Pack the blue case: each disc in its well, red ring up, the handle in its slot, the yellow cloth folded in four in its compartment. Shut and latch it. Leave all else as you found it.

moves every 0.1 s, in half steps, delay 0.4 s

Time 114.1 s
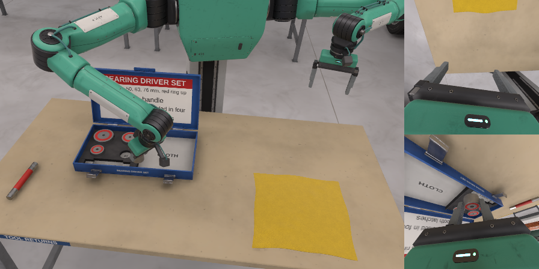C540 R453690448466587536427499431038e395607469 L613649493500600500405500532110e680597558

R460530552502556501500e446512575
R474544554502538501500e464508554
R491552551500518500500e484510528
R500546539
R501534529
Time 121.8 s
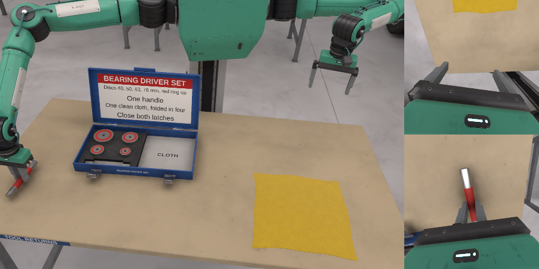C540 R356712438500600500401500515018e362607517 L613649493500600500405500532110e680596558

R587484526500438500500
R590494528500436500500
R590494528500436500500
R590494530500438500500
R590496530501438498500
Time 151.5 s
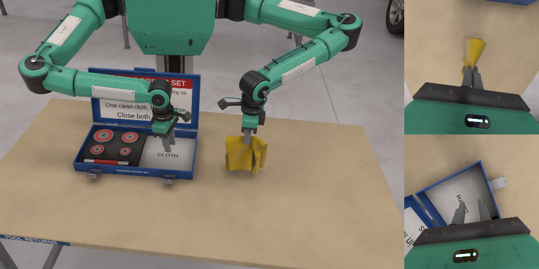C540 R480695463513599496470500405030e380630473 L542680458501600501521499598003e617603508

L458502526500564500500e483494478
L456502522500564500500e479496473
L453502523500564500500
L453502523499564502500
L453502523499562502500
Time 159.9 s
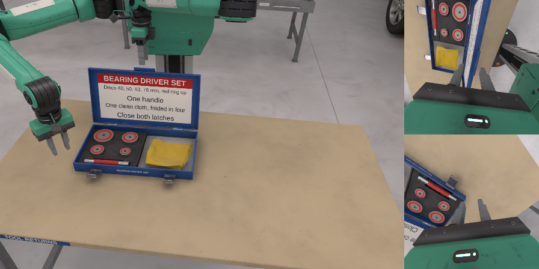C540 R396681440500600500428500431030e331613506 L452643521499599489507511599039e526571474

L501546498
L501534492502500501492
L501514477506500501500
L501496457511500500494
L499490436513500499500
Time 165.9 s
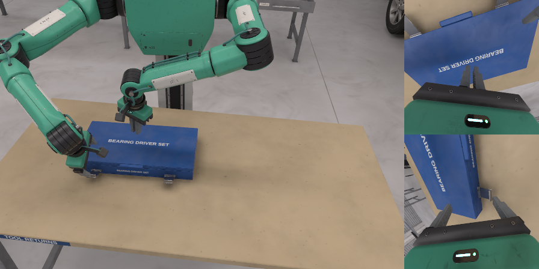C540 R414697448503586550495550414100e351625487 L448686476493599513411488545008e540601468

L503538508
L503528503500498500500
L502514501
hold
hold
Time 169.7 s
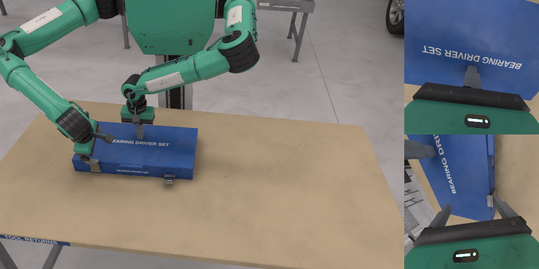C540 R416697461503588547495547412104e344625493 L449702485500600500400500506000e530604468

R594522444 Le491504501
R601522457
R607518470
R613514479
R616514489
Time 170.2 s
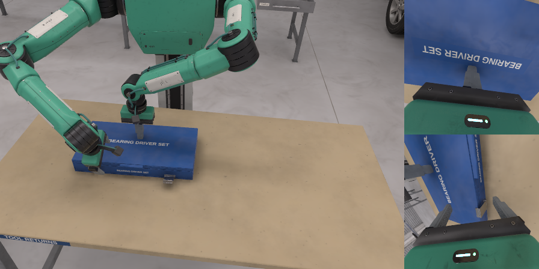C540 R427699451503586550495551414100e355627485 L449702485500600500400500506000e529603468

R615510495
R613508496
R604508497
R580508497
R554504501
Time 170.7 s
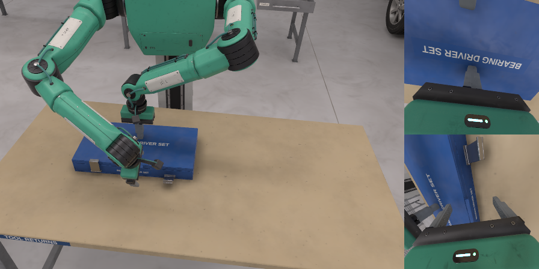C540 R454704445503586551495551414100e382633473 L449702485500600500400500506000e529602468

R527498514
R509490525
R500480526
R500472524
R502474527
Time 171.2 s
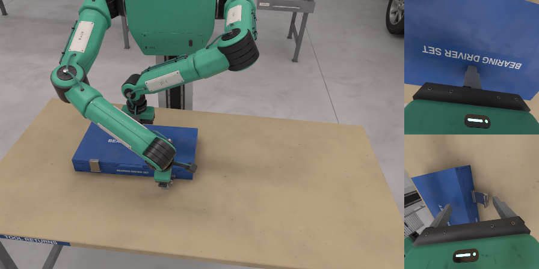C540 R480705445503586550495550414100e404636469 L449702485500600500400500506000e529602468

R500478526
R499484522
R500488515
R501494513
R501498513
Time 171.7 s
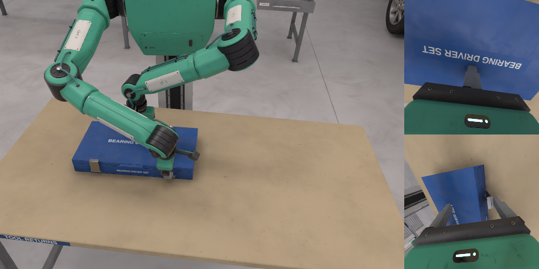C540 R480700451503587550495550413100e399634469 L449702485500600500400500506000e529602468

R499500513
R500502511e497494501
R501502513
R501502518
R500502520
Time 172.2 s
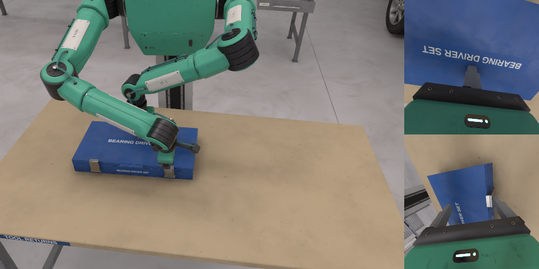C540 R481697455504587550495550414100e397633469 L449702485500600500400500506000e529602468

R501502522
R501502522
R499502517506500501506
hold
hold
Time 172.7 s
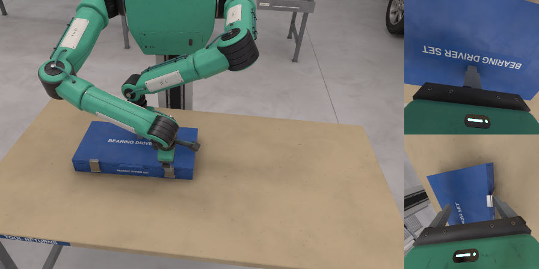C540 R481697457504588548495548413102e396632469 L449702485500600500400500506000e529602468

R501502518
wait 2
R499502502 L502522501
R498498488508500501510 L502516501
R498474484504500502506 L501496503
R498446490 L501468503498500499511
R498430521500500500504 L500434504
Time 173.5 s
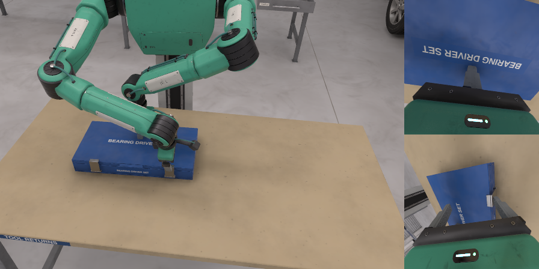C540 R481697457504588547494547412103e395632470 L449702485500600500400500506000e529602468

R498426549 L502416510500502500537
R498432565 L504426521
R498448566 L508446532500500500531
R499464554 L509462539
R500474535 L509470541500500500532
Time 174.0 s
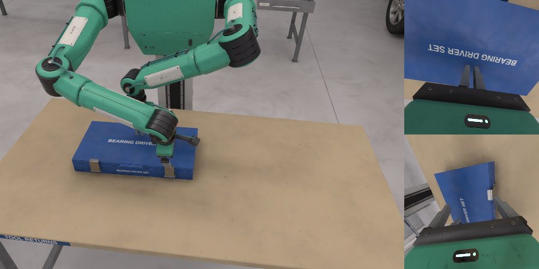C540 R480687456503587550494550413107e394628468 L449695485500600500400500506011e530598468

R500488520 L510472542e503472503
L510474542500500500527
L508478538
L507484529
L505490519
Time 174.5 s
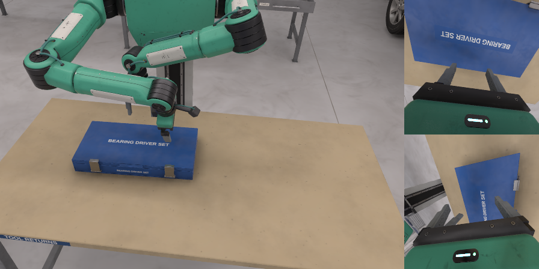C540 R480673471503587549494549413110e388623469 L451680493500600500400500507083e533589469

L502494510
hold
L501500503
hold
hold
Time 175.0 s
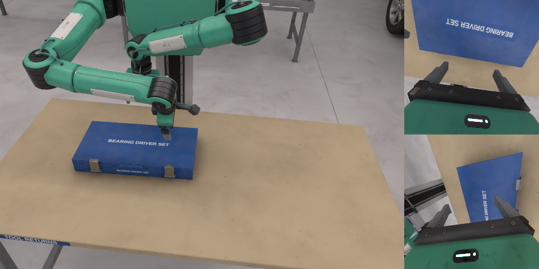C540 R479673471503587550494550413110e388623469 L453674501500600500400500507110e533584470

hold
hold
L499502502
R499500502
hold
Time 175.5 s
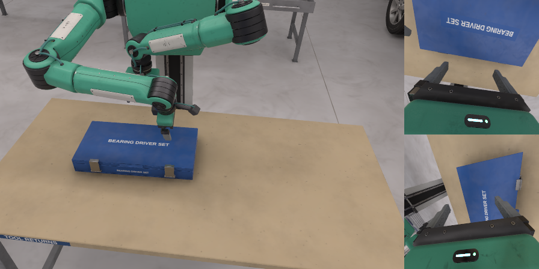C540 R479673471503587550494550414110e388623469 L453674502500600500400500507110e533583470

hold
hold
hold
hold
hold
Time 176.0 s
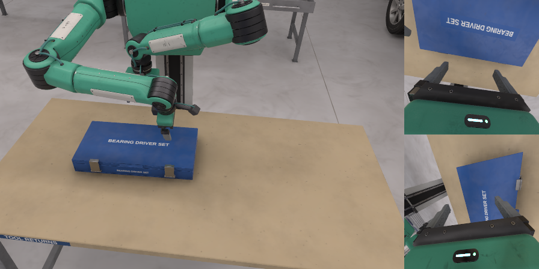C540 R479673471503587550494550414110e388623469 L453674502500600500400500507110e533583470

done
